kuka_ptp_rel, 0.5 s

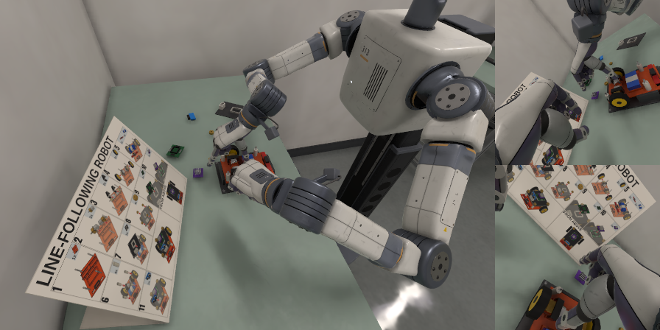R joints 63 8 -68 98 26 -100 69, 554 49 127, 2 -3 -100, 100 0 2, 68, tips 15 -10 123, 15 103 125, 6 44 74, -10 40 66, -22 39 60. L joints 33 40 -10 103 89 -82 -38, 537 210 188, 13 -31 -94, -36 87 -34, 11, tips 15 -29 124, 15 -66 126, 6 -43 74, -10 -40 65, -21 -39 59. Torso joints 721. Base. Camera 646 549 657, -20 -65 -73, -97 25 4

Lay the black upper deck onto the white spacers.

R: PTP_REL {A1 -4.43, A2 20.79, A3 2.03, A4 17.84, A5 5.16, A6 8.76, A7 -10.50}
R: GRIP(32.1)
R: SET_thumb({thumb_x 1.5, thumb_y 17.5, thumb_z -16.9})
R: SET_index({index_x 1.6, index_y -21.0, index_z -15.2})
L: PTP_REL {A1 -0.05, A2 0.04, A3 0.06, A4 -0.01, A5 0.06, A6 0.00, A7 -0.06}
L: GRIP(11.0)
